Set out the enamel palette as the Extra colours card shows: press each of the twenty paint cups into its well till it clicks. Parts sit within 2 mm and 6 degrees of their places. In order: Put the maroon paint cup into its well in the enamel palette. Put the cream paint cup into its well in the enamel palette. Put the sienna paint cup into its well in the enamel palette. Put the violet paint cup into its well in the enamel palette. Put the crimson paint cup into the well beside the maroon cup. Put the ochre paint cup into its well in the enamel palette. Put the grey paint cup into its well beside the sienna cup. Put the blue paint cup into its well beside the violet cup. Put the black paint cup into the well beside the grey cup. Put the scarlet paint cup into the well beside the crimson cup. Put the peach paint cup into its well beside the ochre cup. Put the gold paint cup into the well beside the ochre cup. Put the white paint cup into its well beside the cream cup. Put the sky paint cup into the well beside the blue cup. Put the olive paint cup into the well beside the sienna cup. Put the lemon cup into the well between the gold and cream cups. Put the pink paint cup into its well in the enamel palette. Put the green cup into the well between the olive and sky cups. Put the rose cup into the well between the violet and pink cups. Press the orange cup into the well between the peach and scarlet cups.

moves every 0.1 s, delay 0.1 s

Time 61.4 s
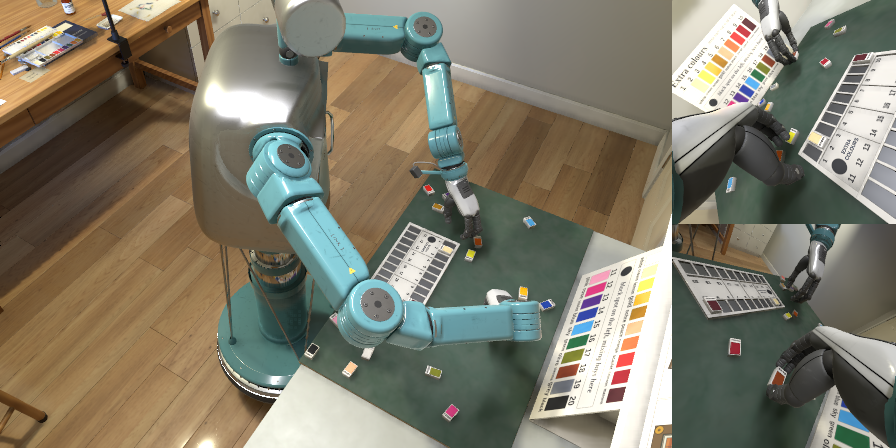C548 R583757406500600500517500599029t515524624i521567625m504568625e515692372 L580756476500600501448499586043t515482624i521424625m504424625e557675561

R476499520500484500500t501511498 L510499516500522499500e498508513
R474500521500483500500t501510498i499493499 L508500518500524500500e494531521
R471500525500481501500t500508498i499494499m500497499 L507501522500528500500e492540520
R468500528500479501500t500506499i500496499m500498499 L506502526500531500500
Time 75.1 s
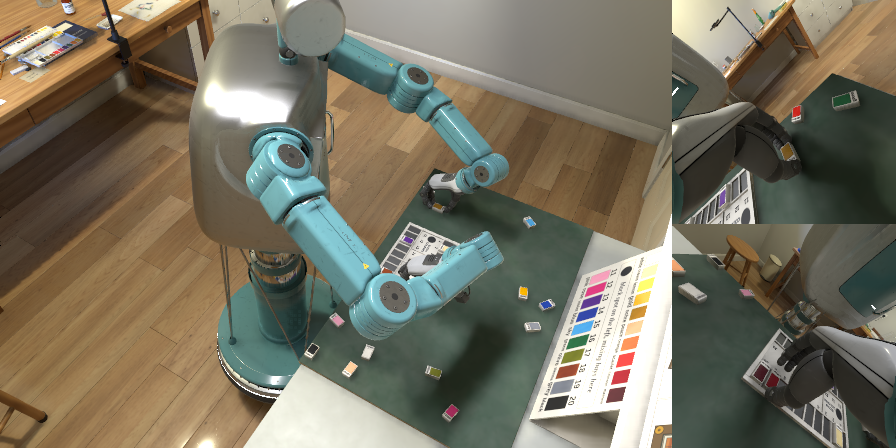C548 R551762431500600500415500552034t515523625i521571625m504572625e522697380 L575768504500600500583500444027t515474624i521433625m504432625e550697536

Rt500508498i500496499m500498499 Li500515496
R500502500t500500499i500499500m500499500 L500499500t502480494i500514496
R500502500t500502499i500498499m500499500 L500497500t502482495i500512497m500507498
R500504500t501515496i499488497m500493499 L500494500t501485496i499510498m500506499
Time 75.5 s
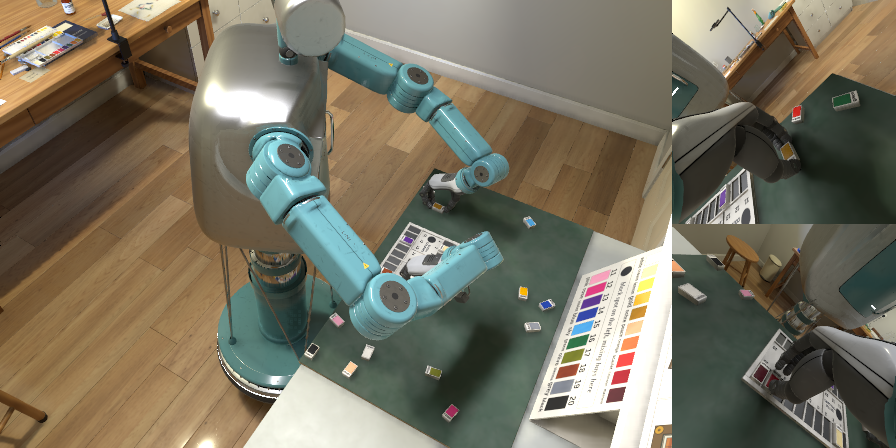C548 R551763431500600500415500552019t515531623i521564625m504565625e522697380 L574768504500600500583500444026t515474624i521433625m504432625e550697536

R500508500t503529488i499479492m500489496 L500492500t501487497i499509498m500505499
R500512500t500496501i500503501m500500501 L500491500t501489497i499508498
R500513500t499491503i500506502m500502501 L500490500t501492498i500506498m501503499
R500514499500500499500t500487505i500509504m500506504 L500490500t501493499i500505499
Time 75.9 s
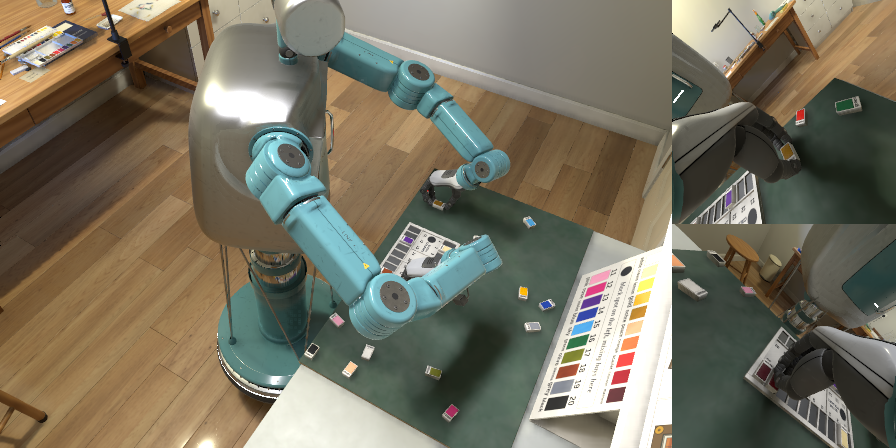C548 R551765432500600500415500552000t516543620i521554622m504557622e522698380 L574764504500600500583500444027t515475624i521432625m504432625e551696538

R500514499t500490504i500507503m500505503 L501491500
R500506499t500491504 L502493499t500490498i500506499m500504499
R500487499t500489504i500509503m500507503 L502496499
R500475499t500487503i500511502m500508502 L501497499i500507499
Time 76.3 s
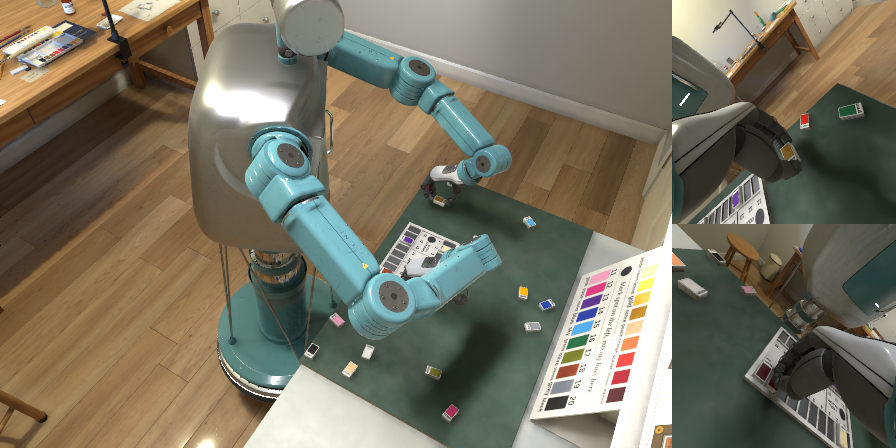C548 R551765432500600500415500552000t516542621i521554623m504557623e521698380 L574761505500600500583500444028t515475624i521432625m504432625e552694539

R500478500t500491501i500507501m500506500 Lt501491498i500506499
Rm500504500 Lt501492499i500505499
Lt501494499i500504499m500503499
Lt500496499i500503499m500502499
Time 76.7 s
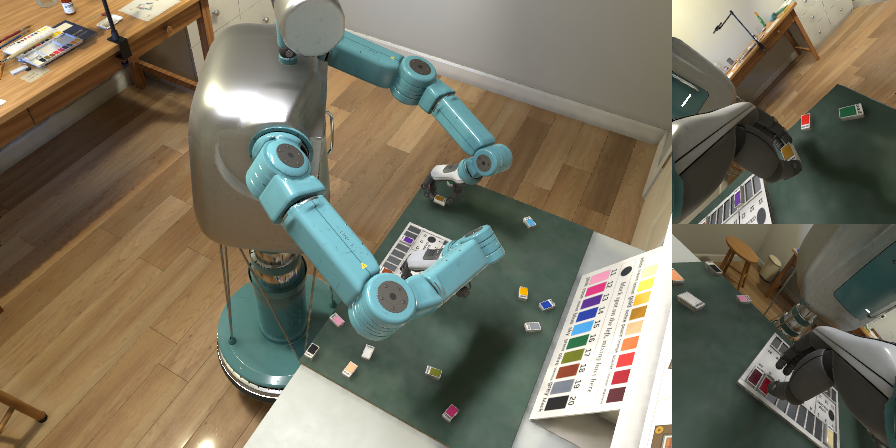C548 R551758431500600500415500552023t516528624i521566625m504566625e521696378 L575760504500600500583500444028t515475624i521433626m504432625e552694540

Rt500498500i500501500m500501500 Lt500497500i500502500m500501500
R503498499500504500500t500493500i500507500m500507500 L499499497501495500500i500501500
R508497498500509500500t500490500i500510500m500510500 L498498493501489500500t500494499i500502499
R517496495500519500500 L497497486500477500500t500496499
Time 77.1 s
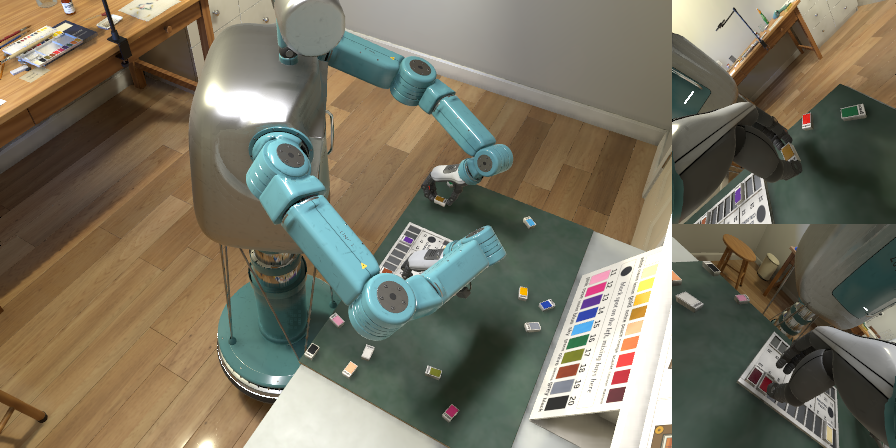C548 R552757431500600500417500555030t515524624i521569625m504570625e521696378 L574760504500600500586500448029t515476625i522432626m504432626e552694539

R525495493500528500500e496494494 L497496480500465500500e500501500
R530495491500534500500e495494493 L496497476500458500500i499502500e501502506
R531496491501536500500e493496493 L496497474500455500500t500495499i499503500m500502499e501505514
R531497491501536500500e492497494 L495498474500454500500t501491498i499505499m500504499e500509522
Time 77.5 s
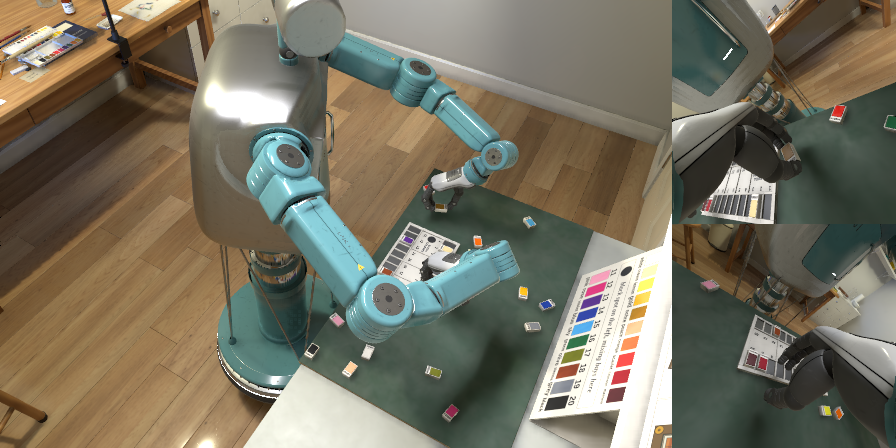C548 R562755428500600500446500584043t515518624i521576625m504576625e519694376 L573758495500600501600500497029t515476624i521432625m504432626e552694539

R532498491500536500500 L495499473500454500500m500503499e499511528
R532499490500536500500 L495500473499454500500t501493499e498512531
R532500490500537499500 L495500473499454499500i500504499e497511532
R532500491500537499500 L495500474500454499500t500494499
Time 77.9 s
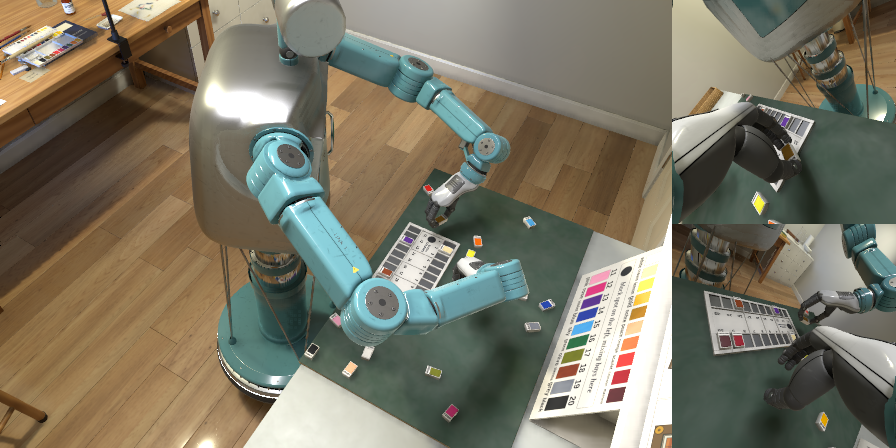C548 R576755424499600500496500600044t515518624i521576625m504577625e517693374 L571758484500600501580499559028t515476624i521433625m504432625e552698549

R532501491500536499500 L494501474499454500500
R531501491500535499500 L495502474499455500500t500495499i500503500
R530502491499535499500 L495502474499456499500m500502500
R530502491499535499500 L494503474499456499500t500496499e496509505
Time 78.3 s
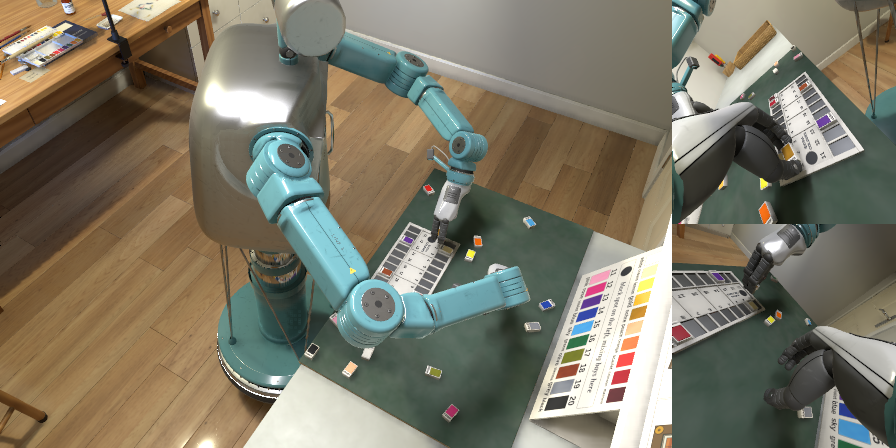C548 R589755420499600500547500588044t515518624i521576625m504577625e515692373 L568758473499600502527498596028t515476624i521432626m504432625e550702559

R531503492500535499500 L493503474499456499500i500502499e493516496
R531504492500535499500 L494504474499456499500t500497499m500501499e490520486
R531504492500536499500 L495503473499455499500e491518475
R531505492499536500500 L495504472500455499500e489519466
